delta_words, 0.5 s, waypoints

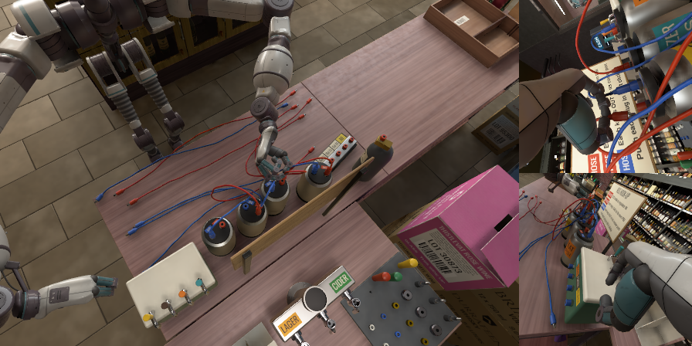R -405 922 35, 23 97 4, 95 -24 18, 10, tips 24 36 133, 26 80 135, 8 54 93. L 131 899 390, 71 12 -70, 67 21 71, 0, tips 26 -47 133, 33 -63 136, 9 -56 79. Base. Camera 1184, 4 91 40, 100 -4 0

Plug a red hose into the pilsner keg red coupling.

R near 1 cw 1 open 1t500500500i500501500m500500500 L left 2 down 4 near 2 tipaway 0 open 1t500491496i497509494m500500500 B500500500
